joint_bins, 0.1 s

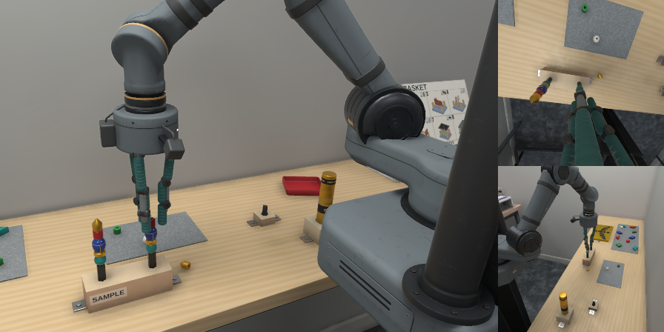R joints -6 -59 33 99 -15 56 -3, 372 366 1006, -1 0 -100, 81 -59 -1, 25. Torso joints 832. Camera -275 536 1393, 80 -45 -39, -47 -88 6

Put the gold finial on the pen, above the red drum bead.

127 129 126 127 127 131 127 51 128
